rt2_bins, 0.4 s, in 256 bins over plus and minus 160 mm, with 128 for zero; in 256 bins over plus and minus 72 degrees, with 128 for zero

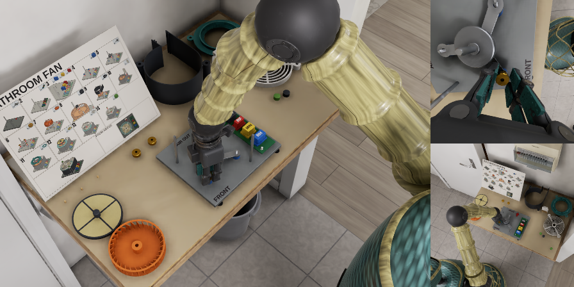R 608 -191 917, 0 0 -100, -81 59 0, 24. Base. Camera 242 423 2008, 29 -52 -80, -87 -49 0

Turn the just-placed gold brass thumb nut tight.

0 128 128 127 128 128 192 173 128 128 128
